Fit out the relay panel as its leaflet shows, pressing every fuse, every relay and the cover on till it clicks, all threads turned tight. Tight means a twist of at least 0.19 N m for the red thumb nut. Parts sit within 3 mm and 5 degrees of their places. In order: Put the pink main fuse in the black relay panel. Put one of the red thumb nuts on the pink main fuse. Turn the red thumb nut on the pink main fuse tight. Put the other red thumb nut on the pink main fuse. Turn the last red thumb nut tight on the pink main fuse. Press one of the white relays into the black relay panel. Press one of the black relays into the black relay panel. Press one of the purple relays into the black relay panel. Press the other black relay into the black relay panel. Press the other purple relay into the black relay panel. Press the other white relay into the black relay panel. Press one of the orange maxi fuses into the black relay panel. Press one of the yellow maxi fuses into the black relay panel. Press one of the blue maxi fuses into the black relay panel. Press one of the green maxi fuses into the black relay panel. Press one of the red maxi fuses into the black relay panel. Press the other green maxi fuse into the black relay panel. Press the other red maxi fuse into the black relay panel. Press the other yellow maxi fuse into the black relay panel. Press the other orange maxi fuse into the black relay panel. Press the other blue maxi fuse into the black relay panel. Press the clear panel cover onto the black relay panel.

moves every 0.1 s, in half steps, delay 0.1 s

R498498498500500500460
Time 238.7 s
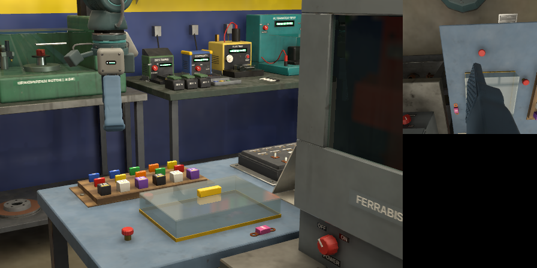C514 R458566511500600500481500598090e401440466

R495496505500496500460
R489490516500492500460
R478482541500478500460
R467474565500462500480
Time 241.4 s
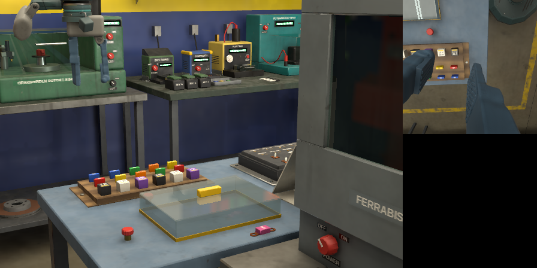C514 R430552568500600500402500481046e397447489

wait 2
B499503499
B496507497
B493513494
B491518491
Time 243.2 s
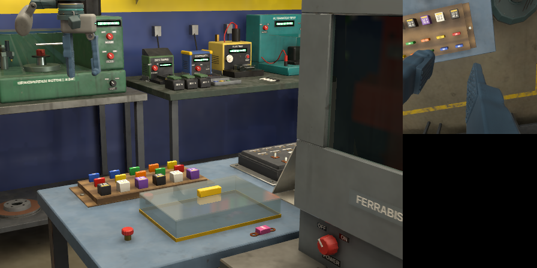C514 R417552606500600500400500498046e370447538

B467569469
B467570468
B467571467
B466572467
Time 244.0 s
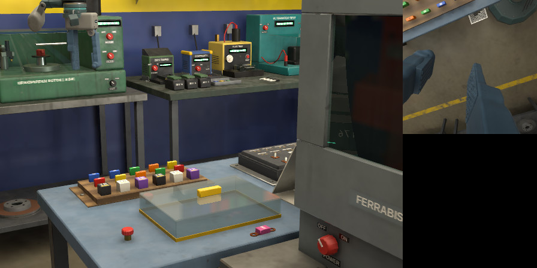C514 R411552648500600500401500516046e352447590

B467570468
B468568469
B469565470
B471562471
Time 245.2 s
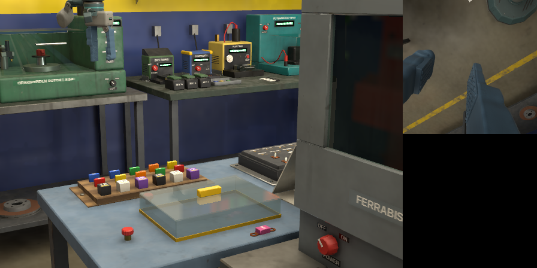C514 R415552700500600500407500538046e344447654

B487526488
B490521490
B492515493
B495509496
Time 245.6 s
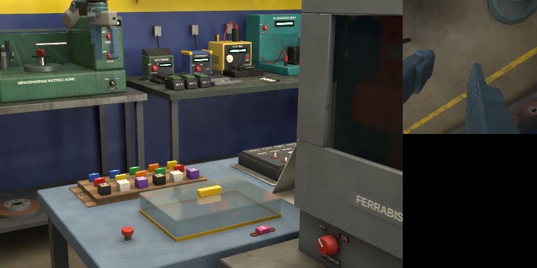C514 R416552708500600500409500541046e344447663

hold
hold
hold
hold
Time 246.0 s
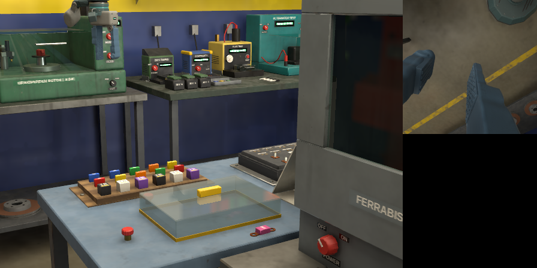C514 R416552709500600500409500541046e344447664

hold
B501501499
B503505497
B506511493
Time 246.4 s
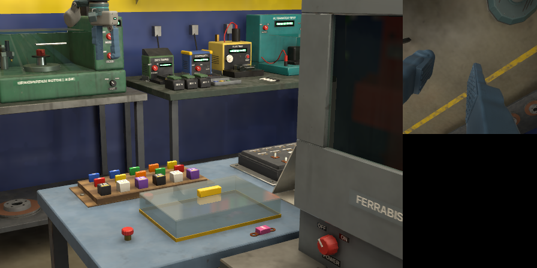C514 R417552709500600500409500541046e345447664

B510518489
B513524485
B517530481
B521536477
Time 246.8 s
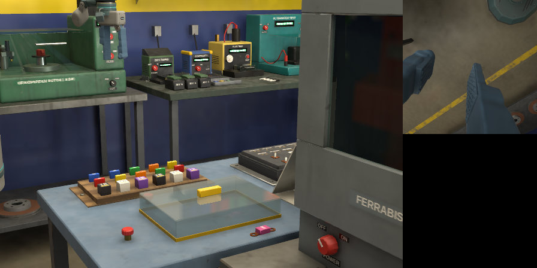C514 R426552710500600500410500544046e354447669

B524542473
B527546470
B530551467
B532555465
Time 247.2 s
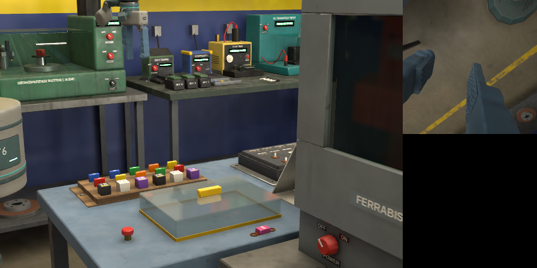C514 R447552712500600500414500551046e373447676

B534558462
B536561460
B538564459
B539566458
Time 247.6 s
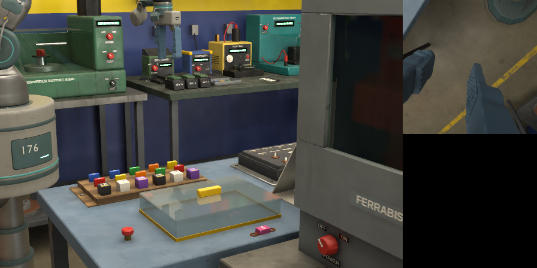C514 R476552711500600500420500560046e400447683

B540566457
B541567457
B541567457
B540566457
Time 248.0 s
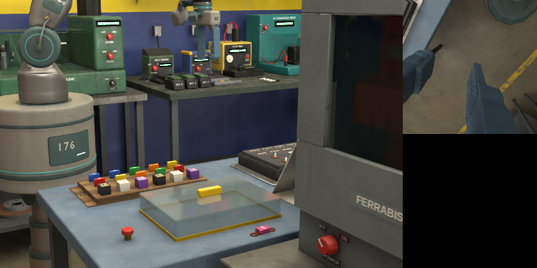C514 R509552706500600500428500569046e430447688

B538564458
B537562459
B536560461
B534557463
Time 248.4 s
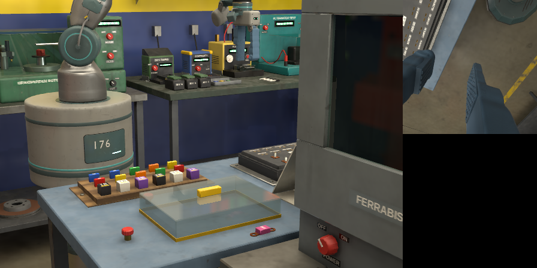C514 R540552698500600500437500577046e459447689

B531554466
B529549469
R501496506 B526544472
B523539475
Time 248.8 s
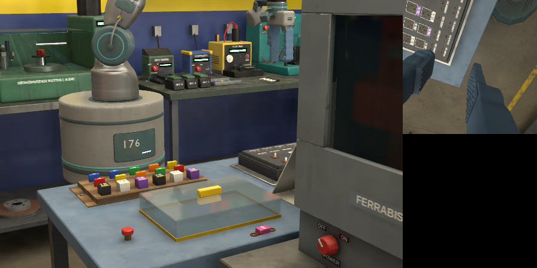C514 R565552689500600500444500583046e481447688

B519534478
B516528482
B512521486
B509515490
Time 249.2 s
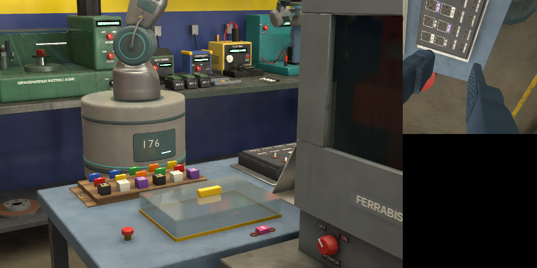C514 R579552682500600500449500586046e494446686

B505509494
hold
hold
hold
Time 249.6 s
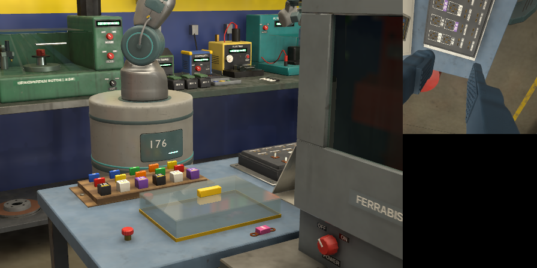C514 R582552680500600500451500587046e497446686

hold
hold
R501500503
R502510505e499514497
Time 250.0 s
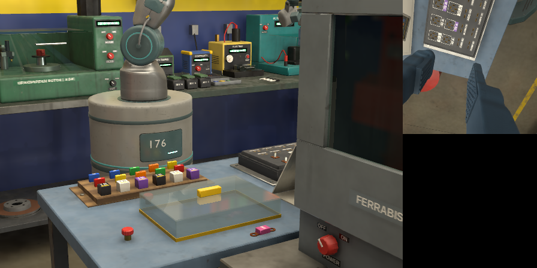C514 R583552680500600500450500587046e497447686

R502526505e499532497
R501544503e500546496
R502554501e499550493
R501552503e499548493
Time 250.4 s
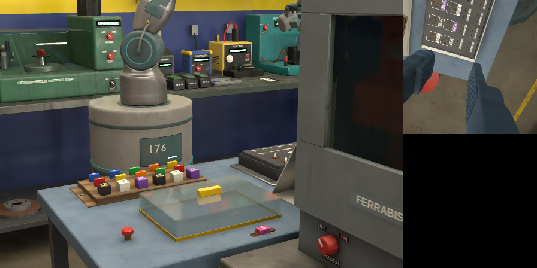C514 R582559680500600500450500587046e498454686

R501544503e499546497
R500538504e499546497
R500540504e499546497
R501540503e499546497
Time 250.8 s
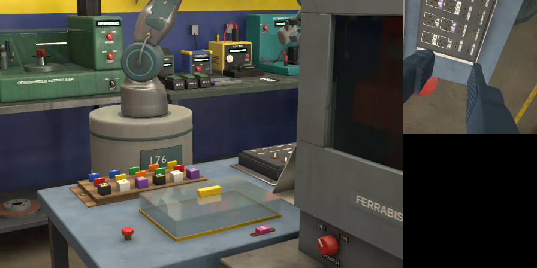C514 R582569680500600500450500587046e498463686

R501540503e499546497
R501532503e500544500
R501518503e501532503
hold
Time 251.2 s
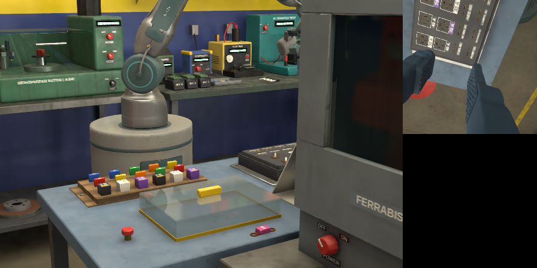C514 R582577680500600500450500587046e497471686

hold
hold
hold
hold
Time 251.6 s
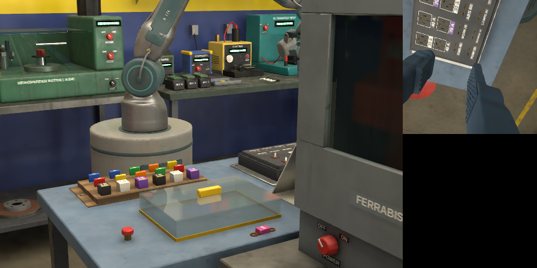C514 R582577680500600500451500587046e497472686

R488500509
R470502517
R438506532
R413510545501500498500
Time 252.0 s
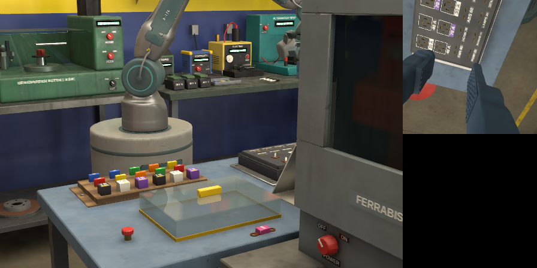C514 R581578676500600500450500587046e496471683

R391514558
R384518563501498498500
R380520565501498498500
R381520568
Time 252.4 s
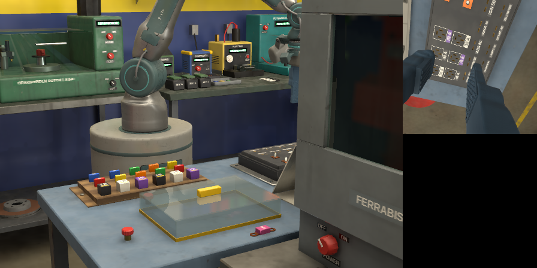C514 R570582654499600502450498586046e491470676

R383522569503500499500
R384524570504498498500
R385526573504498498500
R385528573504498498500
